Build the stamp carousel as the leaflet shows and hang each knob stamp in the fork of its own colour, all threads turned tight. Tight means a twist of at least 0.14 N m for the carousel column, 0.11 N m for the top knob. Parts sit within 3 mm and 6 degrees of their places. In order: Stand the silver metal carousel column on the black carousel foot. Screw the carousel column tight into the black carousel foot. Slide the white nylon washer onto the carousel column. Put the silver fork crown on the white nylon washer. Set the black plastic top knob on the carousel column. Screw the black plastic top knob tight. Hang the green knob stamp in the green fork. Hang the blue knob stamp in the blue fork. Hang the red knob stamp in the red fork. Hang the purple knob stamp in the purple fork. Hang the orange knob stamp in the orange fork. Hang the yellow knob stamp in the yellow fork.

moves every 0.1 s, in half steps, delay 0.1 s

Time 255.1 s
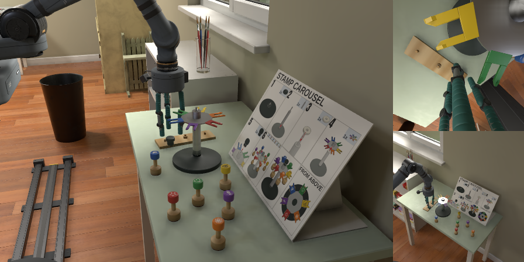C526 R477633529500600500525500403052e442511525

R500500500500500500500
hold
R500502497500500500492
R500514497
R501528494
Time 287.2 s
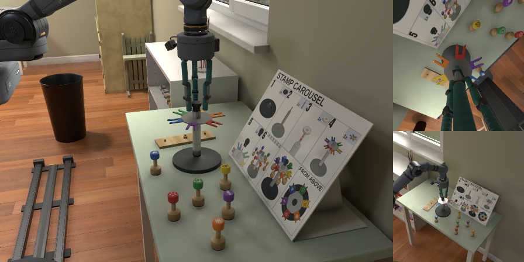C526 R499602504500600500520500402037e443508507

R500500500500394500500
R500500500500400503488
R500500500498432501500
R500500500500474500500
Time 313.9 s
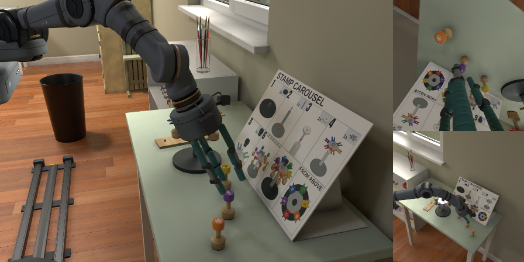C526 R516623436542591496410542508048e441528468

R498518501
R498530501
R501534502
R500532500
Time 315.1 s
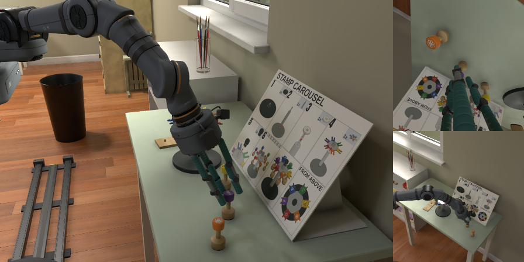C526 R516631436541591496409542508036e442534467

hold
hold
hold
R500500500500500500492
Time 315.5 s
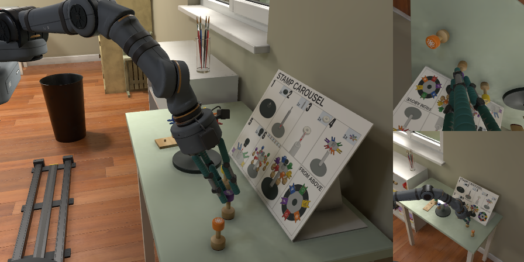C526 R516631436541591496409542508026e443534468

hold
R500498500500500500504
R500486500
R498474504
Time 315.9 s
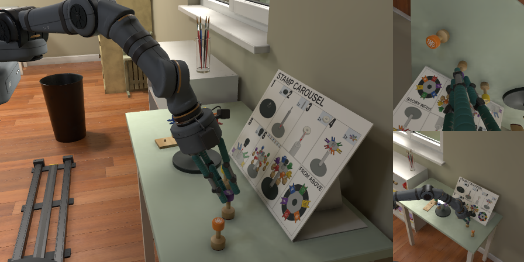C526 R516631436541591496409542508026e443534468

R486460525
R473454547
R463454567
R455458578501498502500
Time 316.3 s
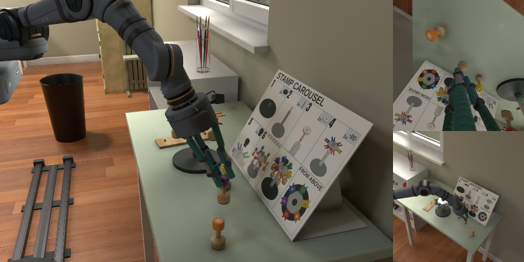C526 R512622443542591496410542508026e440526472

R453462582
R454464579
R455464580
R455464580
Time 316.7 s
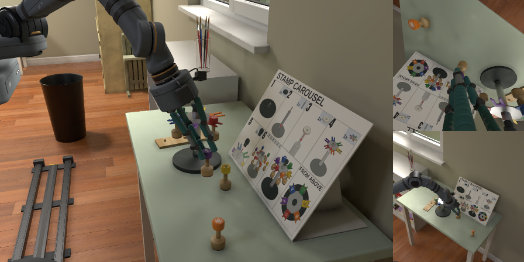C526 R502613462542591496410542507026e430510489

R455466578501498502500
R459468570
R469476553
R481486534
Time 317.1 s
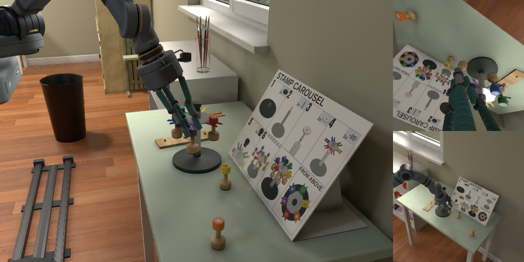C526 R493606476542591497410542507026e422501501

R492494516
hold
hold
hold
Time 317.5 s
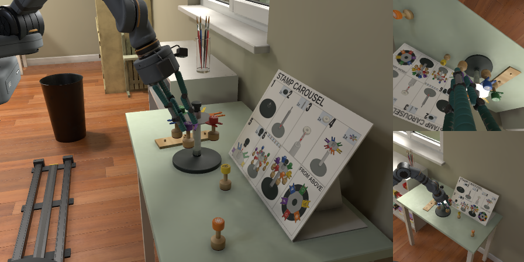C526 R492605478542591497409542507026e421499502

R504500509
R510500520
R511502532
R511502534
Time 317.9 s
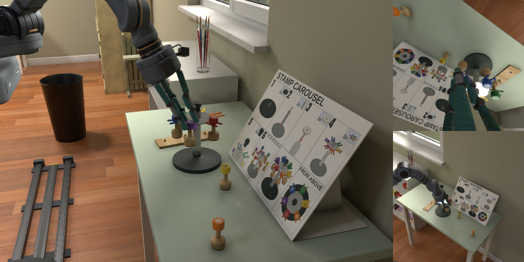C526 R494605482541591497409542507026e422499504

R509504536
R507506532
R503510520
R500512507500500500512
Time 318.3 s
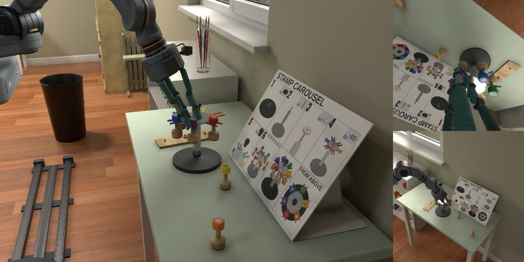C526 R495606488542591497409542507026e423500507

hold
hold
hold
hold
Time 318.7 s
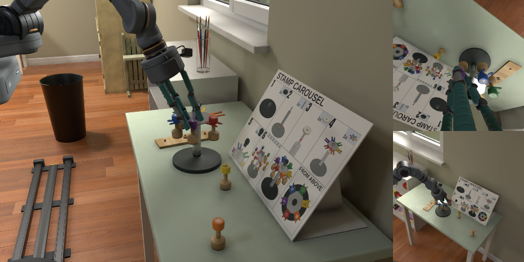C526 R495607488542591497409542507038e423500507

hold
hold
hold
R501484502
R502468496500500500510
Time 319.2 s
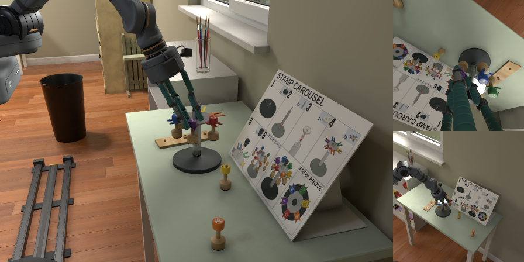C526 R495607489542591497409542507037e423500508

R506458471500504500500
R509462438500508500500
R515486412500512500500
R518512400500516500500
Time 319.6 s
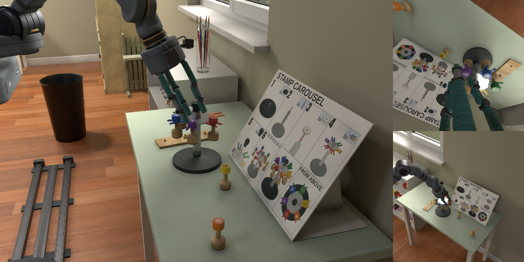C526 R496600483541591495410542509048e422497505

R520530396500516500500
R518534397500516500500
R518536397500516500500
R518536397500516497500
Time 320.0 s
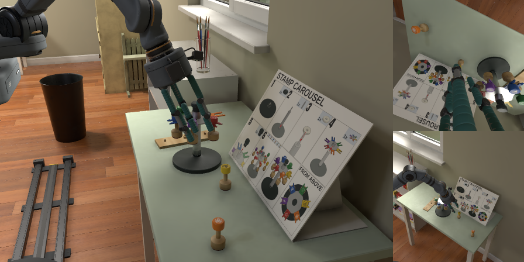C526 R500605461540591491411541520048e428503492

R518538397500516497500
R518536397499516498500
R518536397499518498500
R520536399498518497500
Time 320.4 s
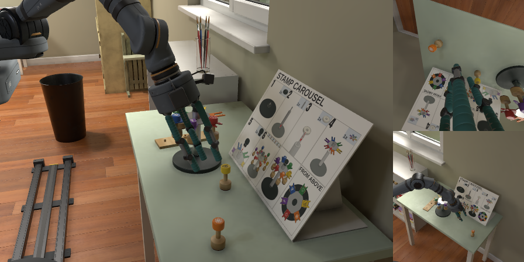C526 R504613438539591487414541530048e434513477

R518536400499516498500
R518534407499514498500
R514526428499512498500
R510516456
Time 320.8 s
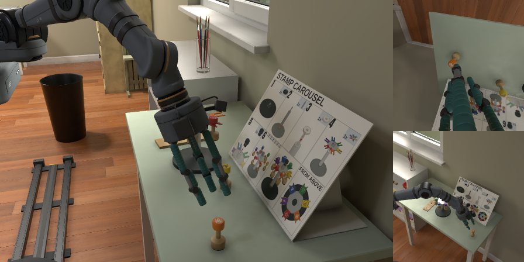C526 R507621417537591482418541541048e438526463

R506506481498502497500
hold
hold
hold
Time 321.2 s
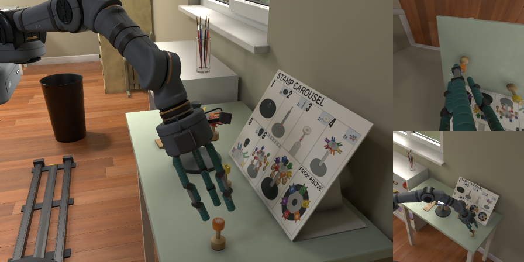C526 R509623411537591480420542543048e439530459

hold
R500508500500502500492
R502516499
R503528500
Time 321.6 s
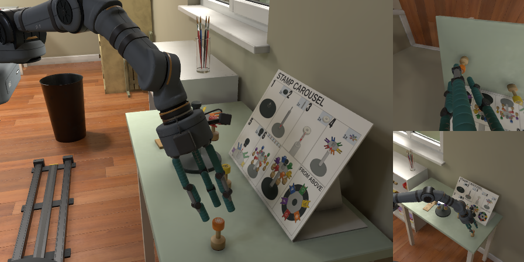C526 R509624411537591480420542543044e439531459

R502534499
R501530502
R500522500
hold
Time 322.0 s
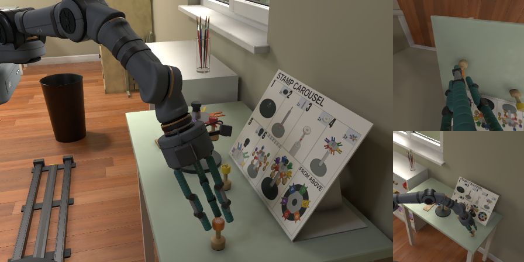C526 R509630411537591480420542543040e440535458

R500504500
hold
hold
R500500500500500500480
hold
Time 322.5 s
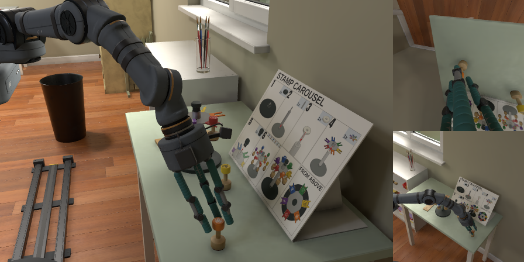C526 R509631411537591480420542543040e440536458

hold
hold
hold
hold
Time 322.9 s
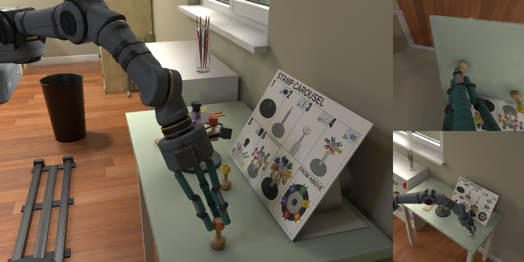C526 R509631411537591480420542543026e440536458

hold
R500498500500500500493
R500496500
R500484500
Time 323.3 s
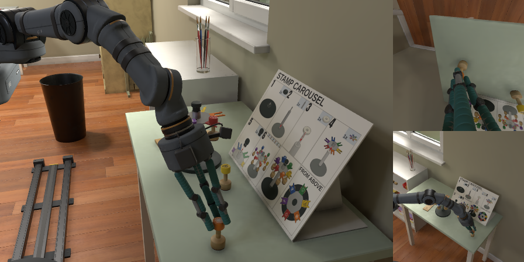C526 R509631411537591480420542543026e440535458

R502470506500498500504
R512460536501492502500
R521458569501484502500
R530464592500480500500e506470555
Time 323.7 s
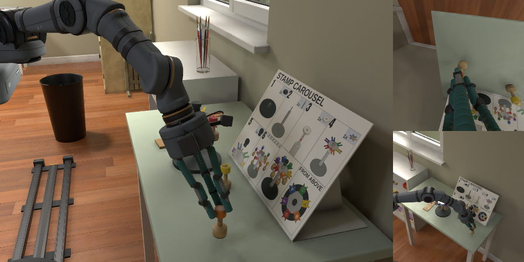C526 R511623418538591482418542539026e440529462

R532468598500478500500
R532470601500476500500
R532470598500476500500
R532472598501476502500
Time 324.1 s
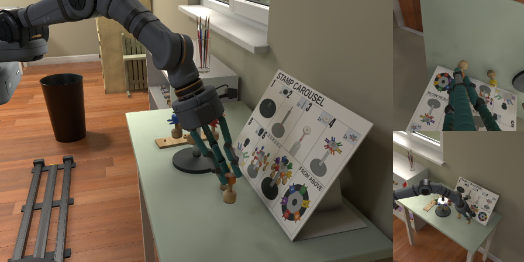C526 R517617437541591488413542525026e441525472

R534472599501476502500
R535472601500476500500
R532472601500476500500
R529472600502476499500
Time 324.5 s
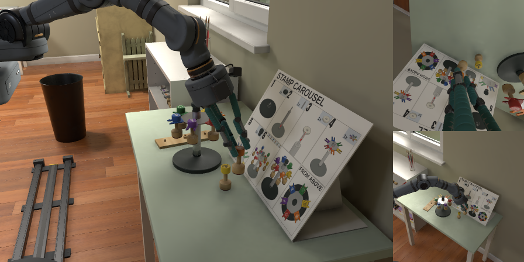C526 R526610461542591496409542508026e444520485

R526474603502476499500
R517478604500476500500
R507482607500476500500
R494490609501476502500
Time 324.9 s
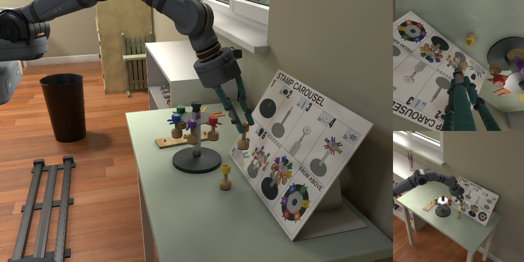C526 R529606481542591503409542493026e445517493

R486494605501476502500
R479498603500476500500
R477498597502478499500
R482500573501484502500
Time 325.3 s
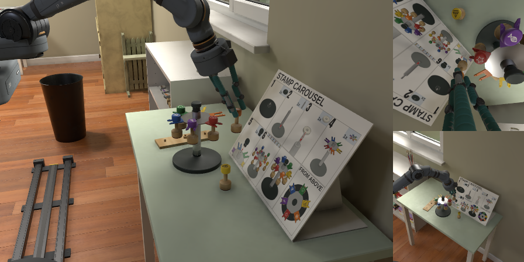C526 R525605506541591511413542476026e442512507

R489500546501490502500
R495502521
hold
hold
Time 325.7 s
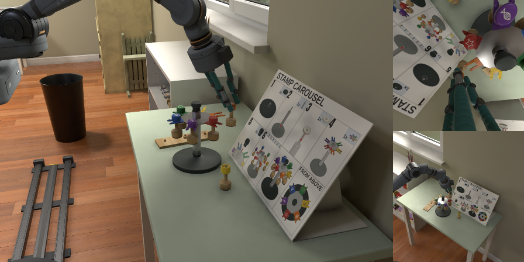C526 R524605512540591513413542472026e442511509

hold
hold
R488500497
R475500493
R466502491
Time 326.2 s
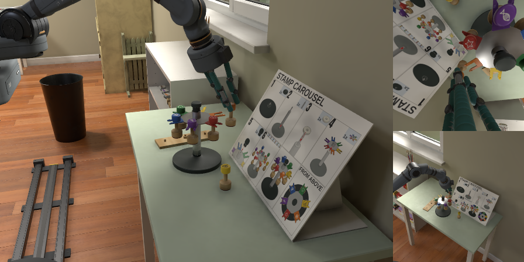C526 R522605512540591513414542472026e440509509

R462504488
R462504488
R464506489
R477510492
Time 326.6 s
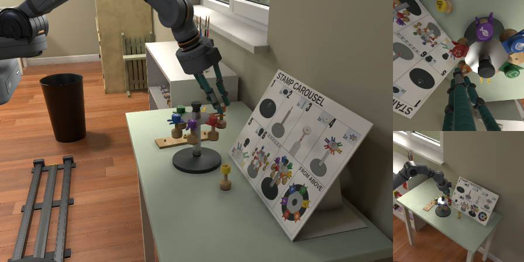C526 R515605510540591513414542472026e436506509

R490514497500498500512
hold
hold
hold
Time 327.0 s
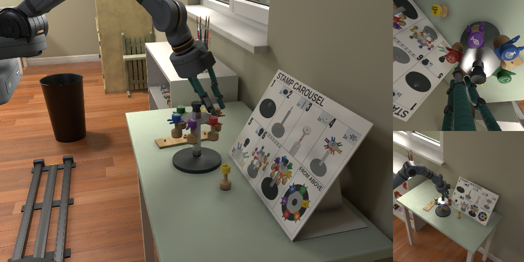C526 R512608509540591514414542472037e435505509

hold
hold
R503484500
R505466496497498500510
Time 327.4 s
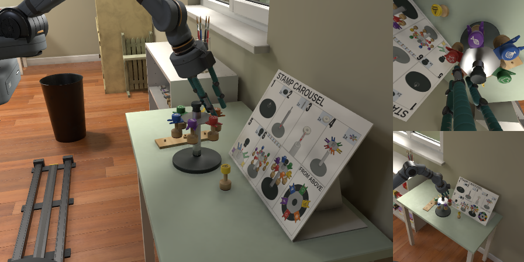C526 R512607509540591513414542472038e435505509

R517456475487480499500
R536462451476456501500
R551480428464438499500
R552504419459428498500
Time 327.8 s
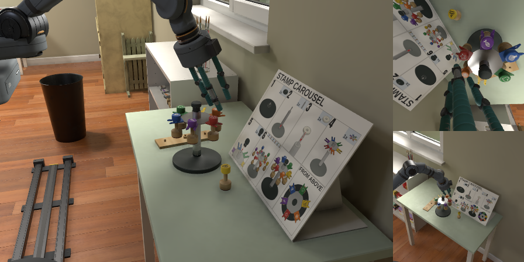C526 R516599504538592511420539454048e436504506

R538522420458424496500
R519536424458424496500
R495554426458424496500
R481566430458424496500
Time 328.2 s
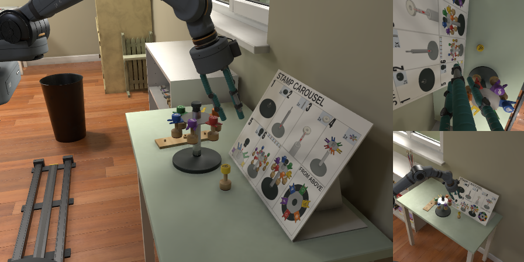C526 R524603487536593503459518411048e444511496

R473572433458426496500e501514474
R473568436460430497500e500516473
R477552452469446498500
R485532466479466498500
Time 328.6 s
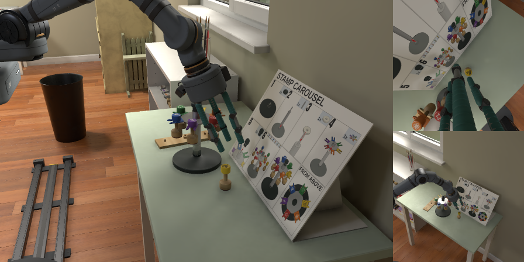C526 R518620471539592494518486403048e445515488

R491516484490482500500
hold
hold
R501500502
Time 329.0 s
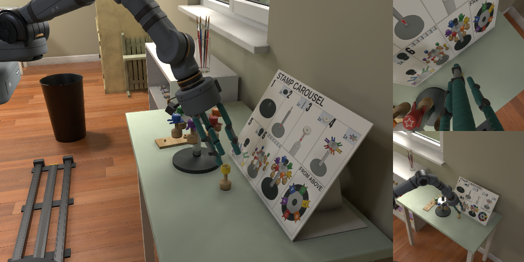C526 R517623467541591493529479407048e445515487

R500502500500502500492
R500508500
R499518498
R500528500
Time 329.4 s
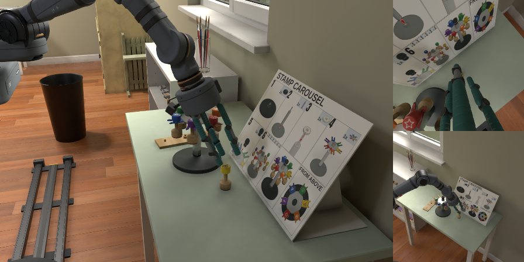C526 R517623467540591492529479406043e445516487

R500534500
R500530500
R502522499
hold
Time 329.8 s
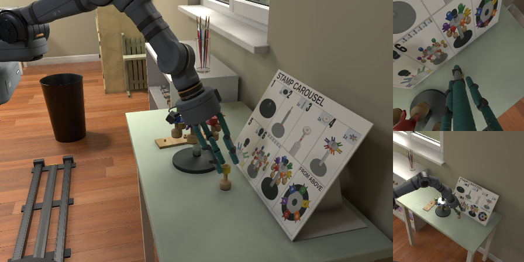C526 R517630467540591492529479406040e447521486

hold
R499500498
hold
hold
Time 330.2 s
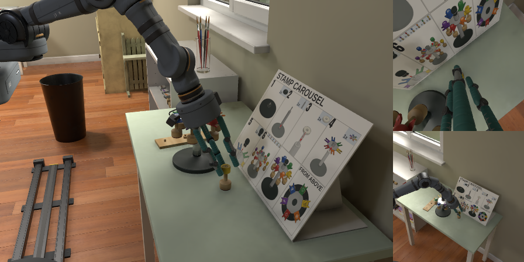C526 R517631467541591492529479406040e447521486

R500500500500500500480
hold
hold
hold
